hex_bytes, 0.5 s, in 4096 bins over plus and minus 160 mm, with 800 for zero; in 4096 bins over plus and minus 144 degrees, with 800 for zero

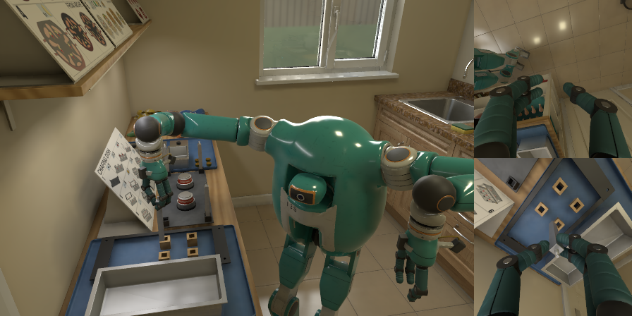R -246 559 860, 0 100 -1, 82 0 -58, 9, tips 0 -14 144, 12 13 146, -12 13 146. L 367 576 545, 1 100 0, -15 0 -99, 31, tips 0 25 145, 12 -24 147, -12 -24 147. Base. Camera 775, -1 43 90, 100 1 0

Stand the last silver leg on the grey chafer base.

BB545776E800800800FFF800800800800800800800800800800800800800800800C04800800800800800800800800800800800800
